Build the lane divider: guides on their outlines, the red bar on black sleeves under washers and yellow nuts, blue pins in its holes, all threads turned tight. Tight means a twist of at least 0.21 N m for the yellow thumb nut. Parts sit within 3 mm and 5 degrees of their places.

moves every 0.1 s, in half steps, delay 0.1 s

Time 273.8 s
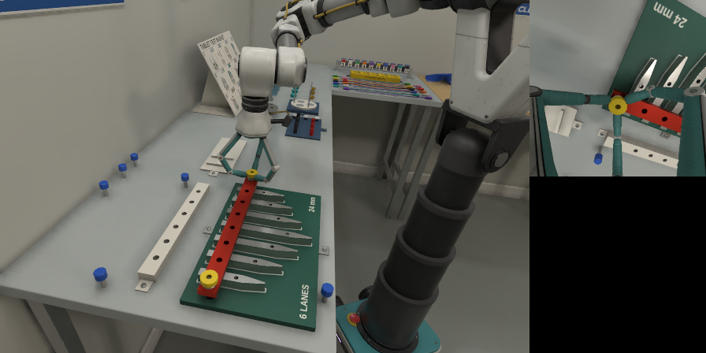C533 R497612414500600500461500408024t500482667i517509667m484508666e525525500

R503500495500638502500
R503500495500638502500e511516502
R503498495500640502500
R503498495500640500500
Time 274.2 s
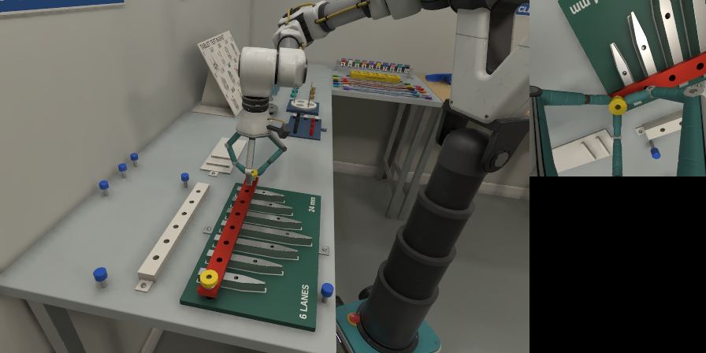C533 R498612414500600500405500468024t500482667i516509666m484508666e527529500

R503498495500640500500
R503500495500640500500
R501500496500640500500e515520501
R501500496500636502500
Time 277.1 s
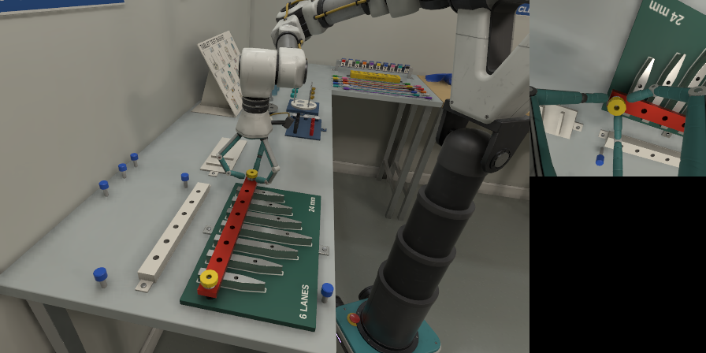C533 R498613414500600500478500402035t500476668i521512667m479512668e525525500

R502498500500360500500
R502498500500360502500e494480501
R502498500500360502500
R503498497500360500500
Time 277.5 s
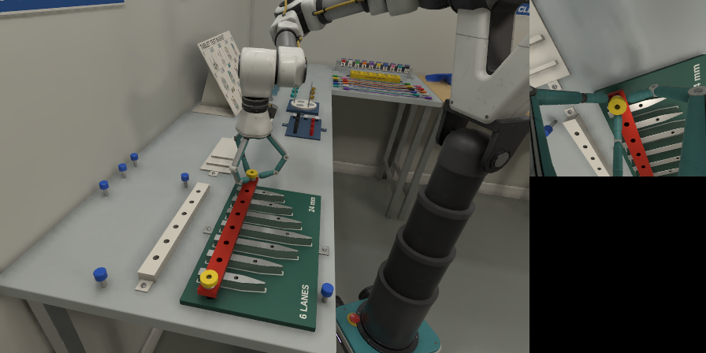C533 R498613414500600500559500419035t500476668i521512667m479512668e524522500

R503498497500358500500
R501498498500358500500e492478500
R502498500500360500500
R502496500500360502500
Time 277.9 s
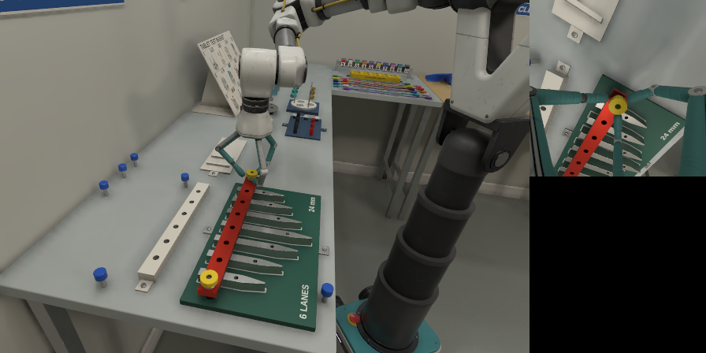C533 R498613414500600500600500492035t500476668i521512667m479512668e522519499

R502498500500360502500
R501496498500362500500
R503498497500382500500
R501498498500408500500e494480499
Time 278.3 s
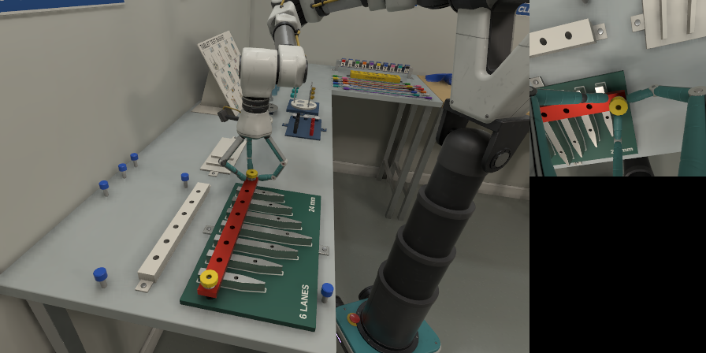C533 R498613414500600500572500570035t500476668i521512667m479512668e521516499

R504498499500444500500
hold
R504498499500492500500
hold
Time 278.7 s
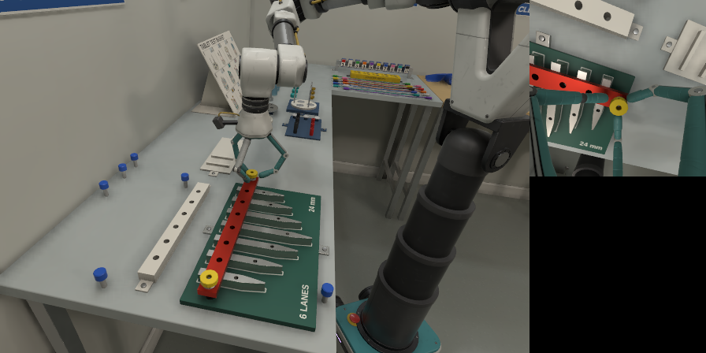C533 R498613414500600500537500593035t500476668i521512667m479512668e519513498

hold
R502496500500506500500t500503500i498499501m502498500
R502496500500514500500t500505500i496498501m504497500
R502496500500532500500t500505500i496498500m504497500
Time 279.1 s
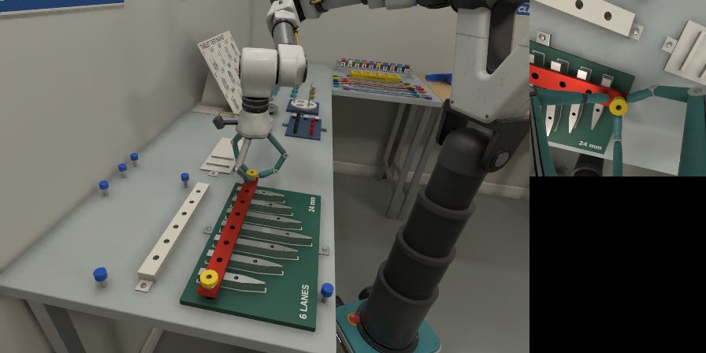C533 R498612414500600500538500593032t500478668i520511668m480511668e520513498

R503496497500552500500t500501500i499500500m501500500
R503496497500586500500t500502498i497499498m503498498
R503498497500614500500t500505497i493497496m506496496
R501498498500632500500t500506496i492496495m507496495
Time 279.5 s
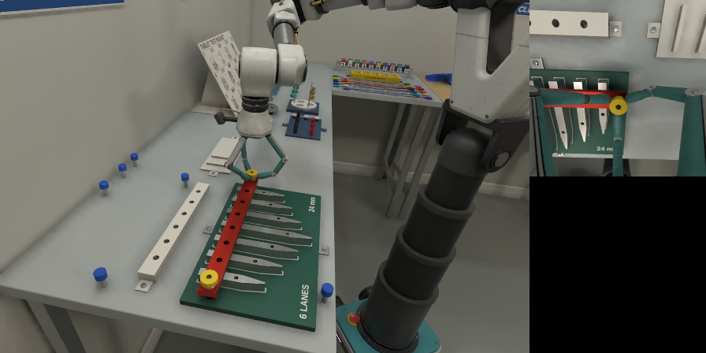C533 R498612414500600500569500572026t500481667i518510668m483510667e520514499

R502498500502638500500t500504498i493497496m505497497
R504498499502640500500t500504498i492497497m505497498
R503496497500642502500i492496496m506496497
R503496497500642502500t500505497e510512506
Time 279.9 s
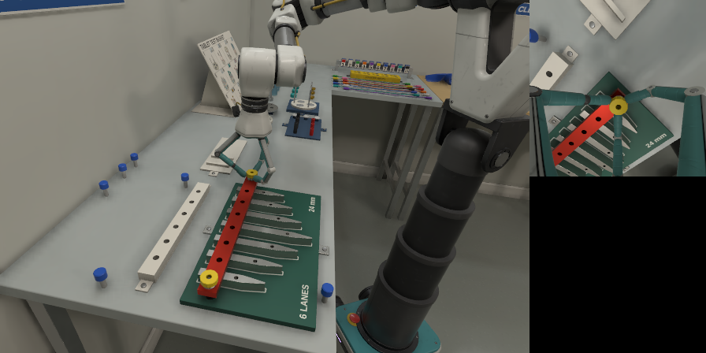C533 R497612414501600500600499497024t500482666i518509667m484509666e522518499

R503496497500642502500
R503496497500640500500i492497496
R503498497500640500500
R503498497500640500500
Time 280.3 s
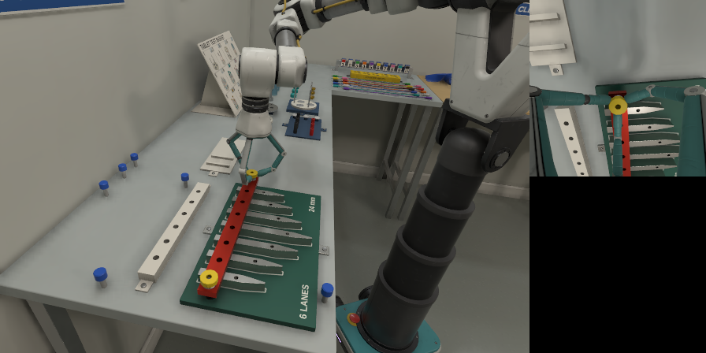C533 R497612414500600500563500422024t500482666i518508667m484509666e523521500

R503496497500642500500
R503496497500642500500e509514504
R503496497500642500500
R503496495500640500500
